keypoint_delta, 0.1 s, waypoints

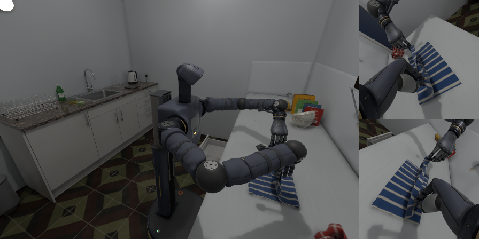R 432 526 562, 4 100 -2, 47 0 88, 0, tips 13 40 124, 20 45 124, 5 51 126, -12 47 122, -28 49 109. L 524 509 786, 4 100 -2, 41 0 91, 0, tips 15 -42 124, 23 -53 126, 3 -47 125, -12 -47 122, -28 -49 109. Base. Camera 1525, -1 41 91, 100 1 0

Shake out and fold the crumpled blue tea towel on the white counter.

R483520509494500502494500502t506528487i499487494m500491496r500500500l500500500 L472520509496500502496500502t506462478i495527487m503510493r500499500l500499500
